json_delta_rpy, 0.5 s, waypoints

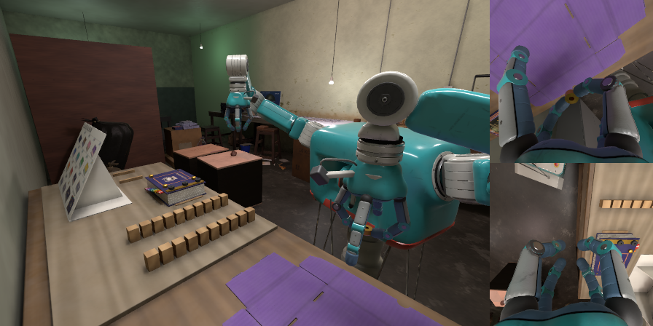R 388 -291 274, 0 -1 -100, 89 -46 0, 28, tips 0 -21 123, 21 0 123, 0 21 124, -21 0 123. L 405 292 182, -1 0 -100, 45 -89 0, 13, tips 0 13 111, 76 0 122, 0 -13 111, -84 0 118. Base. Camera 716 518 410, -38 -88 -30, -92 40 -1

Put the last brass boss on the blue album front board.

{"right": {"position": {"x": 0.4, "y": 0.1, "z": -0.2}, "thumb": {"thumb_x": 0.0, "thumb_y": 0.0, "thumb_z": 0.2}, "index": {"index_x": -0.3, "index_y": 0.0, "index_z": -0.1}, "middle": {"middle_x": 0.0, "middle_y": -0.6, "middle_z": 0.0}, "ring": {"ring_x": -0.3, "ring_y": 0.0, "ring_z": 0.1}}, "left": {"position": {"x": 0.4, "y": 0.1, "z": -0.2}, "rotation": {"roll": 0.0, "pitch": 0.1, "yaw": 0.0}, "grip": 0.00, "thumb": {"thumb_x": 0.0, "thumb_y": -4.3, "thumb_z": -2.8}, "index": {"index_x": -0.1, "index_y": 0.0, "index_z": 0.1}, "middle": {"middle_x": 0.0, "middle_y": 7.7, "middle_z": -4.4}, "ring": {"ring_x": 0.4, "ring_y": 0.0, "ring_z": 0.1}}, "base": {"forward": 18.7, "left": -8.6, "turn_left": 13.1}}
